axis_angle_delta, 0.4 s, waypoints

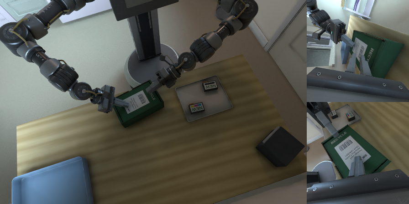R 592 -261 90, 25 67 -70, 94 -34 1, 0. L 571 -134 108, 16 -91 -37, -6 37 -93, 13. Base. Camera 945 -166 872, -38 4 -92, 31 95 -9

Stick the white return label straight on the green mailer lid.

right position: -0.6 3.4 0.8; rotation: -0.64 0.76 -0.04 0.6
left position: -1.3 7.7 4.7; rotation: -0.01 0.54 -0.84 0.3; gripper: 3.6
base: 0.0 0.0 0.0
